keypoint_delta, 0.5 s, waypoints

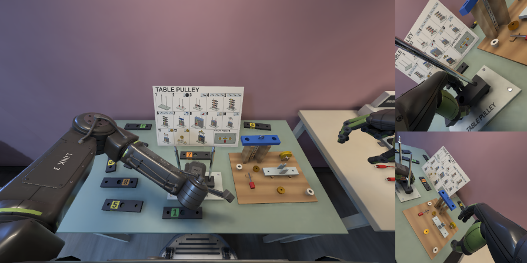R 397 301 209, -1 100 1, -42 -1 91, 53, tips 15 13 124, 23 80 125, 6 81 125, -10 41 66, -22 39 59. L -4 576 247, -13 99 7, -18 5 -98, 34, tips 16 -20 124, 24 -71 125, 7 -68 125, -10 -43 56, -22 -42 51. Base. Head 0 49. Camera 636, 0 75 66, 100 0 0

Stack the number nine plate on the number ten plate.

R500500500502500496498500504t500500500i500500500m500500500r500499499l500500500 L500499500498500492501500507t500505500i500495500m500495500r500500500l501501501 B500500500
